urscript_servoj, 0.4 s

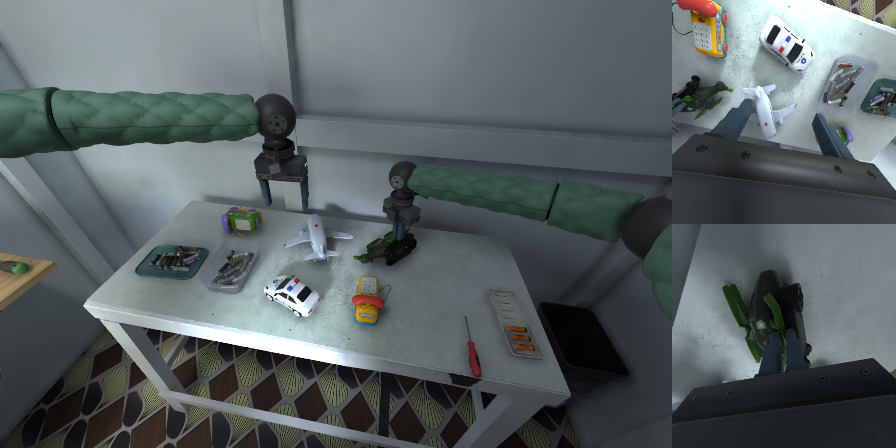R joints 83 29 -97 88 85 -84 -76, 836 -76 91, -6 -6 -100, -69 -71 9, 8. L joints 105 54 -103 118 97 -85 63, 684 231 291, 0 0 -100, -1 100 0, 84. Torso joints 666. Base. Head 9 39. Camera 150 16 685, 76 13 -64, 16 -99 0
servoj([1.4458, 0.5019, -1.6846, 1.5286, 1.4790, -1.4694, -1.3291]) # right
rq_move(237) # right
servoj([1.8262, 0.9341, -1.7970, 2.0533, 1.6884, -1.4776, 1.1080]) # left
rq_move(60) # left
set_torso([0.666])
set_base([0.000, 0.000, 0.0000])
set_head([0.1645, 0.6808])

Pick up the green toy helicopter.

servoj([1.4951, 0.5127, -1.6895, 1.5560, 1.5156, -1.4886, -1.3269]) # right
rq_move(255) # right
servoj([1.8403, 0.9125, -1.8275, 2.1497, 1.4774, -1.4323, 1.1236]) # left
rq_move(67) # left
set_torso([0.664])
set_base([0.000, 0.000, 0.0005])
